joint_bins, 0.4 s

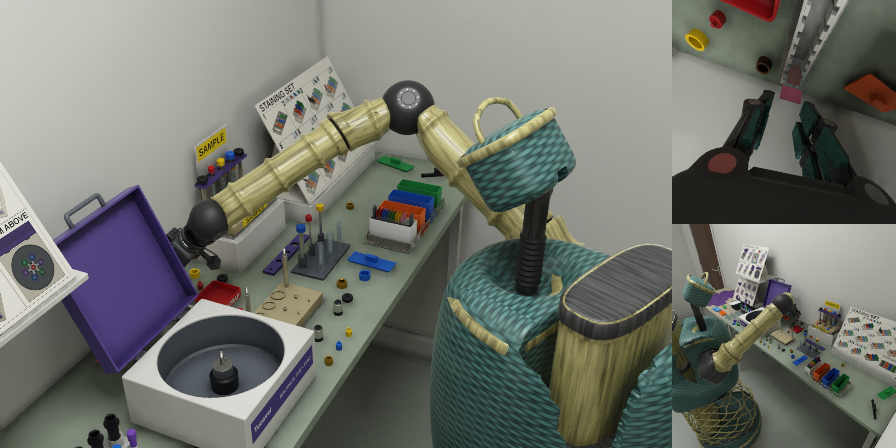R joints 125 -3 60 88 -92 -44 71, 796 326 903, 57 29 -77, -45 89 0, 36. Torso joints 431. Base. Camera -598 977 1922, 66 -55 -52, -65 -76 -2

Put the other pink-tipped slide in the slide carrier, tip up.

126 129 130 128 127 127 126 55 128 128 128 128
